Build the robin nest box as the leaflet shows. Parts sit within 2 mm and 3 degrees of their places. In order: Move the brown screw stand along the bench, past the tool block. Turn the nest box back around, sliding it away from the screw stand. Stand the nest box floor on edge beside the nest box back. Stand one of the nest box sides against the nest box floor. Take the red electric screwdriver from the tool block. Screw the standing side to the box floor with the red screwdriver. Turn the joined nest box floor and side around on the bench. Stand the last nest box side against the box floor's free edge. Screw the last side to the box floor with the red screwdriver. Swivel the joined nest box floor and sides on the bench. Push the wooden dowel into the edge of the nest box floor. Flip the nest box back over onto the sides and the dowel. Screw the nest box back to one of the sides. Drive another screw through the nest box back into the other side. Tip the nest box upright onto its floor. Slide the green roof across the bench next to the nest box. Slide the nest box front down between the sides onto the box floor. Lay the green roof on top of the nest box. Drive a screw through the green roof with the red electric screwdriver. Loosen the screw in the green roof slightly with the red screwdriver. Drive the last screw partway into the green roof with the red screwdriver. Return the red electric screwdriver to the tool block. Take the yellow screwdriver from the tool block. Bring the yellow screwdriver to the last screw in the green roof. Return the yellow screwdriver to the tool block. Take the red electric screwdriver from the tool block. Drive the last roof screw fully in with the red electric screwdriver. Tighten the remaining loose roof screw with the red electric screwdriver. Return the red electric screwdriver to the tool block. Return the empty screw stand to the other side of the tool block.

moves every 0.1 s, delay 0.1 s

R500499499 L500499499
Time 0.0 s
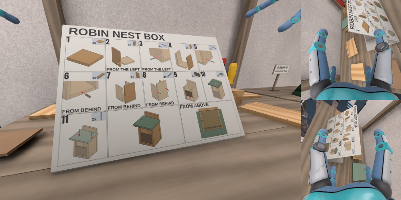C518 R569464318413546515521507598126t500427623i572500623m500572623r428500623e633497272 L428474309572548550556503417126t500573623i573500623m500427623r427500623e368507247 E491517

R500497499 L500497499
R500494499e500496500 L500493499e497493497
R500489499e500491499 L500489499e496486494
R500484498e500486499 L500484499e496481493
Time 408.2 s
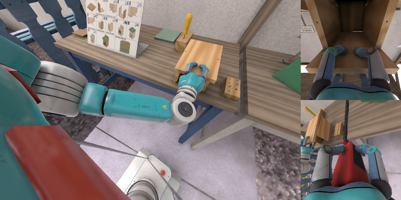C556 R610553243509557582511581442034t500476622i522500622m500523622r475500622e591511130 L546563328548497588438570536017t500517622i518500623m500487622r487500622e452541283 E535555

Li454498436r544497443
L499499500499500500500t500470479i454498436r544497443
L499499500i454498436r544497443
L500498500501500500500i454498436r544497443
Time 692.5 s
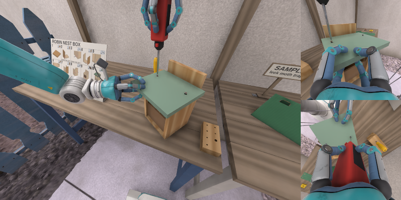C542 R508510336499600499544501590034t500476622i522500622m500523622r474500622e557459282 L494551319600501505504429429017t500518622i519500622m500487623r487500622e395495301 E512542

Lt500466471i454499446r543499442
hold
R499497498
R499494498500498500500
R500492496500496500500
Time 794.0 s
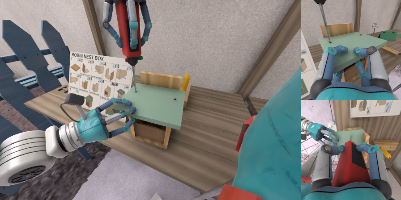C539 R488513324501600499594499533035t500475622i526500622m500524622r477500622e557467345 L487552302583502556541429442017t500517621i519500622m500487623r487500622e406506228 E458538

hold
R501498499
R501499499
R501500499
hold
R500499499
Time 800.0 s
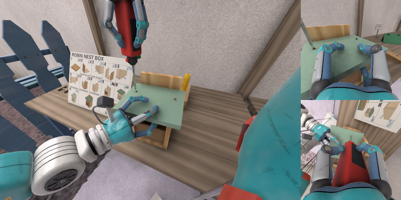C539 R488512324502600499577499563035t500475622i526500622m500524622r477500622e557467345 L501553302578500562544430444046t500530623i530500623m500470623r470500623e413517225 E458538

L501498502
L502499502
L502499501
L501499501
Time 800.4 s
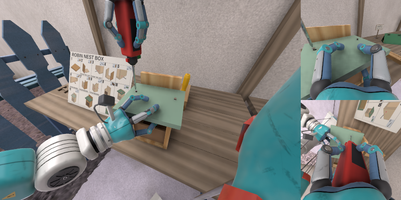C539 R488512324502600499577499563035t500475622i526500622m500524622r477500622e557467345 L501552303578500562544430444046t500530623i530500623m500470623r470500623e414516226 E458538

L501499501
L502499501
L502498501
L501498501
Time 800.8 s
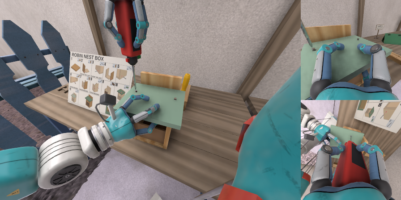C539 R488512324502600499577499563035t500475622i526500622m500524622r477500622e557467345 L501553304578500562544430444046t500530623i530500623m500470623r470500623e415516227 E458538

hold
hold
L501499499t500499500
Lt500495500i496500500m500505500r504500500
hold
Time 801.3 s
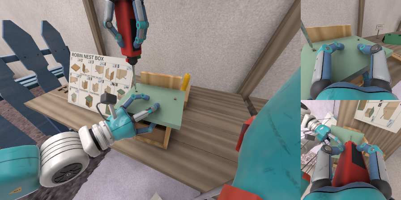C539 R488512324502600499577499563035t500475622i526500622m500524622r477500622e557467345 L501552305578500562544430444044t500528623i529500623m500471623r470500623e415516227 E458538

Lt500495500i496500500m500505500r504500500
Lt500495500i496500500m500505500r505500500
Lt500495500i496500500m500505500
Lt500495500i496500500m500505500r505500500
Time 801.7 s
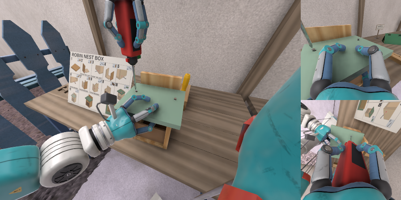C539 R489512324502600499577499563035t500475622i526500622m500524622r477500622e557467345 L501552305578500562544430444032t500522623i524500623m500477623r476500623e415516227 E458538

Lt500500499i496500500m500505500r505500500
Lt500501499i496500500m500505500r505500500
Li496500500m500505500r505500500
Li501500500m500505500r505500500
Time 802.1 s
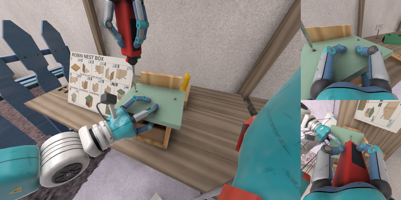C539 R489512324502600499577499563035t500475622i526500622m500524622r477500622e557467345 L501552305578500562544430444027t500523623i521500623m500482623r481500623e415516227 E458538

Li501500500m500505500r505500500
Lt500501500m500506500r505500500
Lm500501500r505500500
Lm500500499r503500500
Lt500482492i474500486m500526483r524500484
Lt500467478i457500464m500542458r540500459
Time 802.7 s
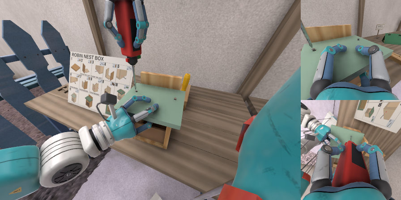C539 R489512324502600499577499563035t500475622i526500622m500524622r477500622e557467345 L501553305578500562544430444025t500523623i522500623m500486623r486500624e415516227 E458538

Lt500462467i452500446m500545441r543500441
Lt500464469m500544442r543500443
hold
hold
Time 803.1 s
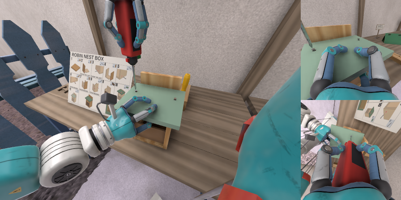C539 R488512324502600499577499563035t500475622i526500622m500524622r477500622e557467345 L501553305578500562545430445017t500519621i520500622m500488622r488500622e415516227 E458538

R501498499
R501500500
R501501500
R501501499
R501500499
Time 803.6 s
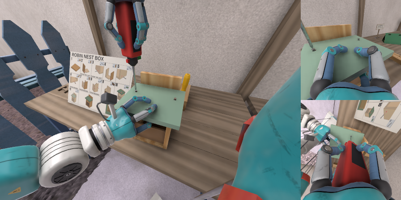C539 R489513324502600499577499563035t500475622i526500622m500524622r477500622e557467345 L501553305578501563545430445017t500519621i520500622m500488622r488500622e415516227 E458538

R501501499
R501501499
R501500499
hold
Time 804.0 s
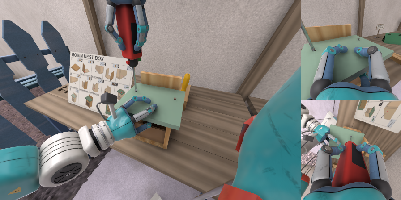C539 R489514324501600499578499563035t500475622i526500622m500524622r477500622e557468345 L501553305578500563545430445017t500519621i520500622m500488622r488500622e415516227 E458538

hold
L501498500500499499500
hold
hold
hold
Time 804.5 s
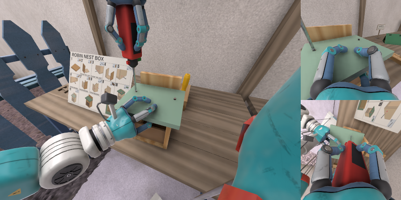C539 R489514324501600499578499563035t500475622i526500622m500524622r477500622e557468345 L501552305577500563545429446017t500519621i520500622m500488622r488500622e415517226 E458538

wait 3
L501498500
hold
Lt500466471i453499446r543499444
hold
R501501500
R501506500 L501499500
R501511499
hold
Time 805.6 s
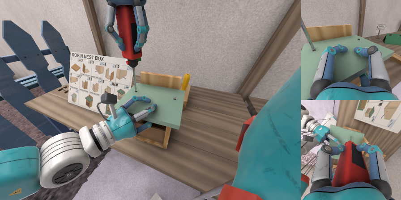C538 R489514324501600500578500563035t500475622i526500622m500524622r477500622e557468346 L501553305577500564545429446017t500519621i520500622m500488622r488500622e415517227 E458538

R501509500
R501500501
R501490500 L501499500
R501489500
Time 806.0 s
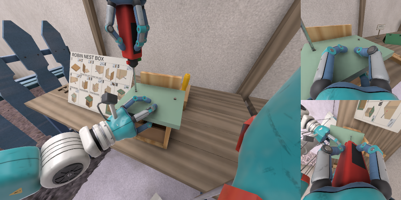C539 R489513324502600499578499563035t500475622i526500622m500524622r477500622e557467345 L502552305577500563545429445017t500519621i520500622m500488622r488500622e415517226 E458538

R501491499
hold
Li454499445r543499444
hold
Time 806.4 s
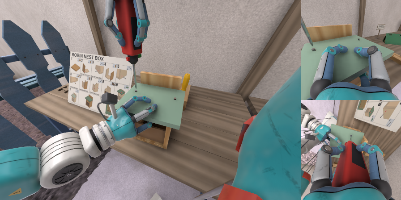C539 R489511324502600499577499563035t500475622i526500622m500524622r477500622e557467345 L502553305577500563545429445017t500519621i520500622m500488622r488500622e415517226 E458538

R500498499
R500497499 Li454499445r543499444
R500495499
R497493499500503500500
R494492498500506500500 Li454499445m500544441r543499444
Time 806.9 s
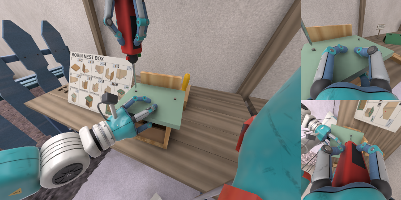C539 R488510324502600499578499562035t500475622i526500622m500524622r477500622e556466345 L501553305577500563545429445017t500519621i520500622m500488622r488500622e415517226 E458538

R490492496501509500500 Li454499445r543499444
R486493495501512500500 Li454499445r543499444
R482495496500515500500 Li454499445r543499444
R480497496500517500500 Li454499445r543499445
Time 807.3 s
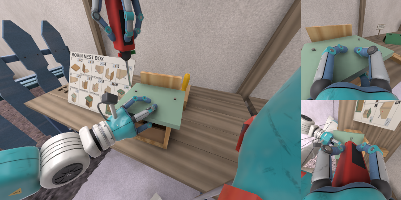C539 R483509323502600500586499550035t500475622i526500622m500524622r477500622e552465345 L501553305577501563545429445017t500519621i520500622m500488622r488500622e415517226 E458538

R481498495500518501500 Lt500466472i454499445r543499445
R480497495500518501500 Li454499446r543499445
R479498495500519500500 Li454499445r543499445
R479500495500519500500 Li454499445r543499445
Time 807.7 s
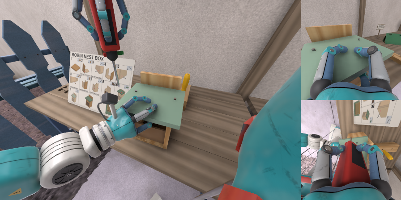C539 R473508321501600499598499522035t500475622i526500622m500524622r477500622e541465343 L501553305577501563545429445017t500519621i520500622m500488622r488500622e415517226 E458538

R482507496500518500500 Li454499445r543499445
R488515497500518501500 Li454499445r543499445
R492526498500518501500 Li454499445r543499445
R495536498500518500500 Li454499445r543499445
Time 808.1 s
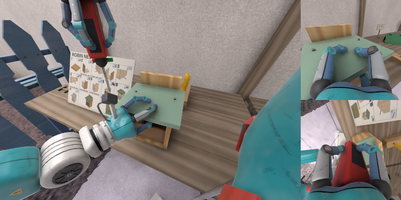C539 R467514320500600499600500498035t500475622i526500622m500524622r477500622e536467342 L502553305577500563545429445017t500519621i520500622m500488622r488500622e415517226 E458538

R498542498500518500500 Li454499445r543499445
R500543499500516500500 Li454499445r543499445
R503538499500513500500 Li454499445m500544440r543499445
R504530498500510500500 Li454499444r543499444
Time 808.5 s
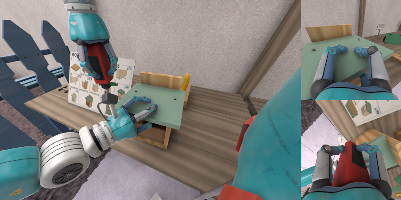C539 R466534320501600499596499471035t500475622i526500622m500524622r477500622e536479341 L502553305577501563545429445017t500519621i520500622m500488622r488500622e415517226 E458538

R505521497500506500500 Li454499445r543499445
R506512497500503501500 Li454499445r543499445
R506506498 Li454499444r543498445
R505502499 Li454498445r543498445
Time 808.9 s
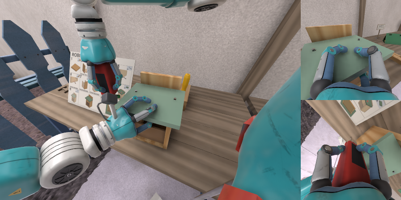C539 R468542319500600499594500465035t500475622i526500622m500524622r477500622e538483341 L501553305577501563545429445017t500519621i520500622m500488622r488500622e415517226 E458538

R503500499 Li454498445r543498445
Li454498445r543498445
R501498499 Li454498445r543498445
Lt500466473i454498445r543498445
Li454498444r543498445
R501498499 Li454498444r543498445
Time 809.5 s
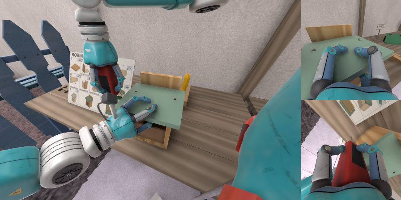C539 R469542319500600499594500466035t500475622i526500622m500524622r477500622e538483341 L501553305577501563545429445017t500519621i520500622m500488622r488500622e415517226 E458538

R503498498 Li454498445r543498445
R505498498 Li454498445r543498445
R506498498 Li454498444m500544439r543498445
R505498498 Li454498444r543498445
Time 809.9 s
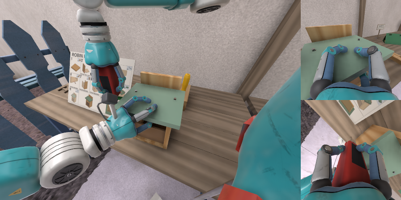C539 R471543318500600499594500466035t500475622i526500622m500524622r477500622e539484342 L501553305577500563545429445017t500519621i520500622m500488622r488500622e415517226 E458538

R505497498 Li454498444r543498445
R505497498 Li454498444r543498445
R505498498500500499500 Li454498444r543498445
R504498497 Li454498444r543498445
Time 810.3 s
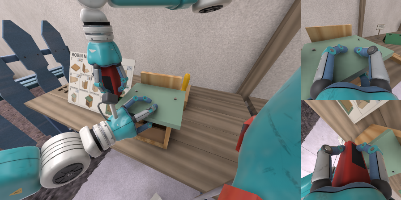C539 R472543318500600499594500466035t500475622i526500622m500524622r477500622e541483342 L502553305577500563545429445017t500519621i520500622m500488622r488500622e415517226 E458538

Li454498444r543498445
R501498499 Lt500467473i454498444r543498445
Li454498444r543498445
Li454498444r543498445
R499498500 Lt500481489i467498477m500532474r530498477
R497498500 Lt500500501i499500500m500501500r501500500
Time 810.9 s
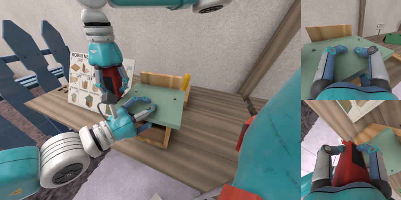C539 R473543318501600499594499466035t500475622i526500622m500524622r477500622e541483342 L501553305577500563545429445017t500519621i520500622m500488622r488500622e415517226 E458538

R494494501 Lt500501500i501500500m500499500r499500500
R492489502500499500500 Lt500502500i503500500m500497500r497500500
R493480502500496501500 Lt500503499i503500499m500497499r497500499
R494470502500493501500 Lt500508500i508500500m500487500r488500500
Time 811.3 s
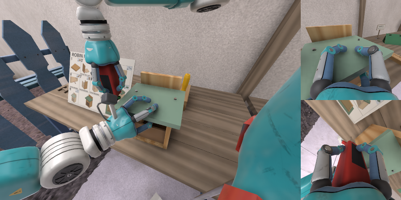C539 R470540318501600498594499467035t500475622i526500622m500524622r477500622e538482342 L502553305577500563545429445023t500522622i523500623m500486623r486500623e415517226 E458538

R495459501501490500500 Lt500511501i509500500m500482500r482500500
R498450499501486500500 Lm500486500r486500500
R501448499500484500500 L500499498t500502501i502500501m500493501r493500501
R504452499500482500500 L499499496t500497501
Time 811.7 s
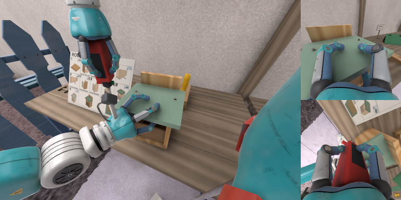C539 R468523319500600499599500484035t500475622i526500622m500524622r477500622e537471342 L502553305577500563544429445049t500533623i531500623m500471622r471500623e415517226 E458538

R507461501500482500500 L497498493
R510471501500482500500 L494498490t500498500i499500500
R514482502500481500500 L490499485500498500500
R518491504500481500500 L487499478500495501500
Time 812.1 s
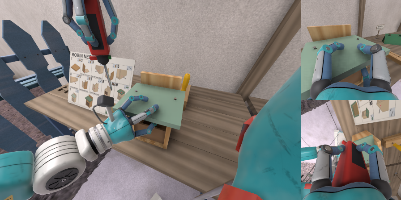C539 R470509320501600499600499507035t500475622i526500622m500524622r477500622e538466343 L500552302577500563544429445046t500529623i530500623m500470623r470500624e413517224 E458538

R521497504500482500500 L484501473500492501500
R521499503500482500500 L482503473501489500500
R521499504500481500500 L481507478501486500500
R521499504500481500500 L481512484500484500500
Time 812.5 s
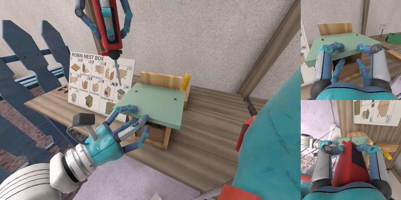C539 R479508322501600499593500538035t500475622i526500622m500524622r477500622e549465344 L491554292568500574552430452046t500529623i530500623m500470624r470500624e408531201 E458538

R520500504500483500500 L482517494500483500500
R517501503500485500500 L484520505501484499500
R513504503500489500500 L488519516501487499500
R508505502500493500500 L492516523500490500500
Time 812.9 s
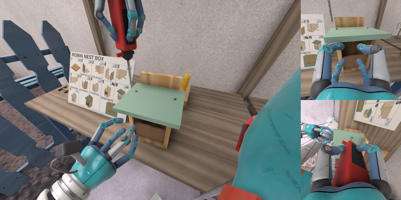C539 R487509324501600499581500559035t500475622i526500622m500524622r477500622e556466345 L483562292549499587561429465046t500529623i530500623m500470624r470500624e419541189 E458538

R505505501500496500500 L496511526500493500500
R503503500 L500506525500496500500
R501501499 L502502520
L502501513
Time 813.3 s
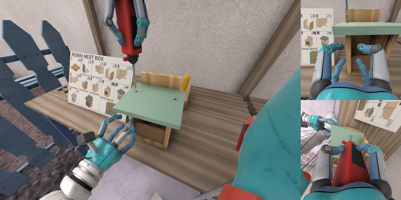C539 R489512324501600499578500563035t500475622i526500622m500524622r477500622e557467345 L482566303541499591564429470046t500529623i530500623m500470624r470500624e425542197 E458538

L501500506
hold
L501498500
hold
hold
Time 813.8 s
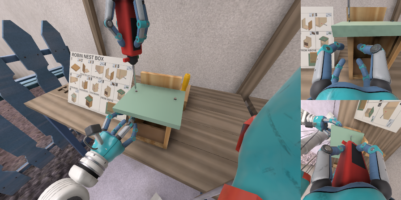C539 R489512324501600499578500563035t500475622i526500622m500524622r477500622e557467345 L482567306541499591564429471046t500529623i530500623m500470624r470500624e425541199 E458538

L501498501
L502498503
L503499506
L503499508
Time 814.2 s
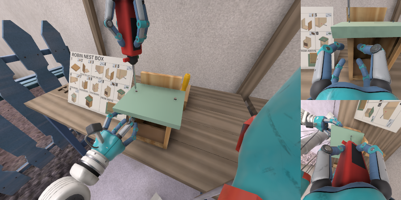C539 R489512324501600499578500563035t500475622i526500622m500524622r477500622e557467345 L483566306541499591564429471046t500529623i530500623m500470624r470500624e426541200 E458538

L504499511
L505498513
L505498512
L505498510
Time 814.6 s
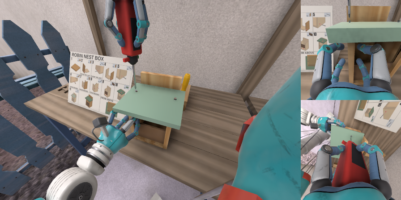C539 R489512324501600499578500563035t500475622i526500622m500524622r477500622e557467345 L484566312541499591564429470046t500529623i530500623m500470624r470500624e428539206 E458538

L503499507
L502499504
L501499501
hold
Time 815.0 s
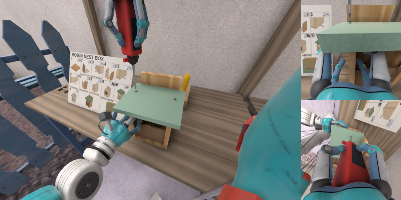C539 R489512324501600499578500563035t500475622i526500622m500524622r477500622e557467345 L485566315541499591564429471046t500529623i530500623m500470624r470500624e429538208 E458538

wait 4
L500499499
hold
hold
Lt500496500i495500500m500505500r505500500
Lt500495500m500506500r506500500
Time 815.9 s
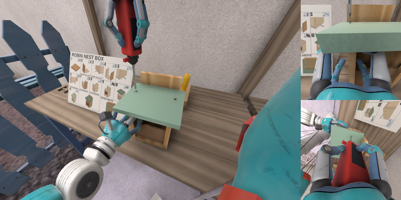C539 R489512324501600499578500563035t500475622i526500622m500524622r477500622e557467345 L486567315541499591564429471045t500529623i529500623m500471624r471500624e429538208 E458538

Lt500495500i495500500m500506500r506500500
Lt500495500i494500500m500506500r506500500
Lt500495500i495500500m500506500r506500500
Lt500495500i494500500m500506500r506500500
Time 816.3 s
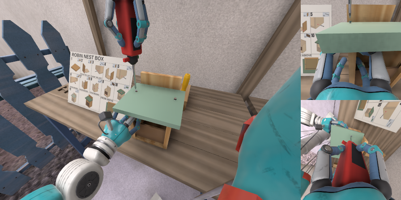C539 R489512324501600499578500563035t500475622i526500622m500524622r477500622e557467345 L485566315541499591564429471031t500522623i523500623m500478624r478500624e429538208 E458538

Lt500495500i494500500m500506500r506500500
Lt500495500i494500500m500506499r502500499
Lt500501500i494500500m500506500
Lt500492496i488500494m500513494r515500493
Lt500475484i467500475m500534475r537500474
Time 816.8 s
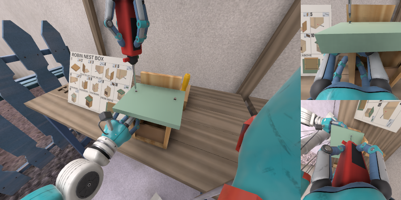C539 R489512324501600499578500563035t500475622i526500622m500524622r477500622e557467345 L485566315541499591564429471023t500519624i517500624m500483624r481500624e429538208 E458538

Lt500468476i461500463m500540462r543500462
Lt500470478i462500465m500539464r541500463
Lr541500464
L501498499500500500500t500470477i460500462m500540461r542500461
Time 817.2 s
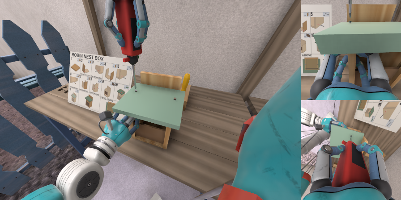C539 R489512324501600499578500563035t500475622i526500622m500524622r477500622e557467345 L485567315540500591564429471018t500516622i515500623m500485623r483500623e430539208 E458538

hold
Lt500472479i462500465m500539464r541500464
hold
R500499499
R500499498501500500500 L500499498
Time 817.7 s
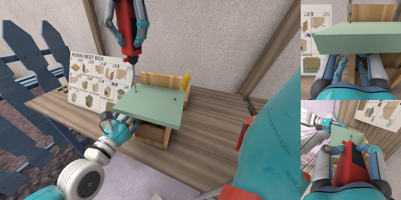C539 R489512324501600499578500563035t500475622i526500622m500524622r477500622e557467345 L486567315540500592565429472018t500516622i515500623m500485623r483500623e430539208 E458538

R501500498
R501500499
Lt500469475i459500458m500542456r544500457
Lt500466471i457500451m500544450r546500451
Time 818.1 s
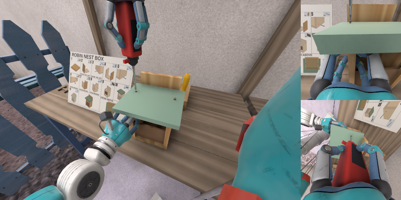C539 R489513324501600500578499563035t500475622i526500622m500524622r477500622e557468345 L485567315540500592565429472018t500516622i515500623m500485623r483500623e430539208 E458538

Lt500464466i456500444m500545442r547500443
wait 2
Lt500464467
R500499499
hold
R501500499
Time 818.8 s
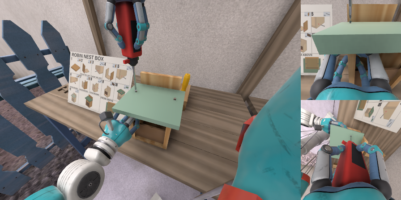C539 R489513324501600500578499563035t500475622i526500622m500524622r477500622e557468345 L485567315540500592565429472017t500516622i515500623m500485623r484500623e430539208 E458538

hold
R501500499
R500498499 L500499499500500500500
hold
